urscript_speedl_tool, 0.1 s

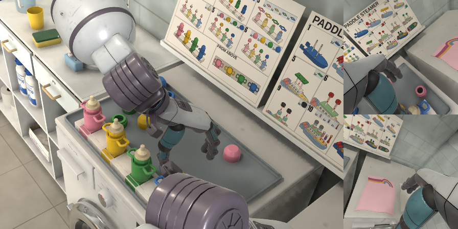R 158 607 327, 1 100 0, 97 -1 26, 119, tips 21 -14 152, 30 130 154, 6 130 154. L 76 713 671, 1 100 -1, -90 1 -43, 87, tips 21 -7 153, 33 -114 155, 9 -114 154. Camera 912, 4 66 75, 100 -6 0

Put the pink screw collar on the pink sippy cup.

speedl(in_tool([0.001, 0.001, 0.000, 0.00, 0.00, 0.00]), a=5) # right
rq_move(0) # right
set_thumb([0.000, 0.000, 0.000]) # right
set_index([0.000, 0.000, 0.000]) # right
set_middle([0.000, 0.000, 0.000]) # right
speedl(in_tool([0.091, -0.111, 0.143, 0.00, 0.05, -1.37]), a=5) # left
rq_move(98) # left
set_thumb([0.000, -0.016, 0.000]) # left
set_index([0.000, 0.029, 0.001]) # left
set_middle([0.000, 0.037, 0.000]) # left
